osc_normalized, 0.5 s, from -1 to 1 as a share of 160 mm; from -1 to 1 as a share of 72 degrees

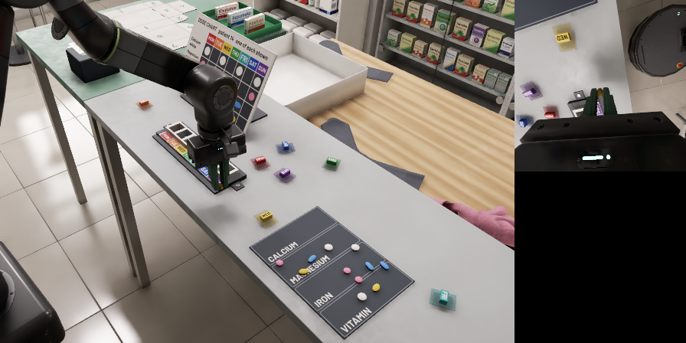R 563 -112 58, 0 -1 -100, -96 27 0, 10. Base. Camera 80 -722 729, 54 55 -64, 71 -70 -1

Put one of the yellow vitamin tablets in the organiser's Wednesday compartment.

[0.217, 0.707, -0.004, 0.000, 0.003, 0.084, 0.86, 0.000, 0.000, 0.000]
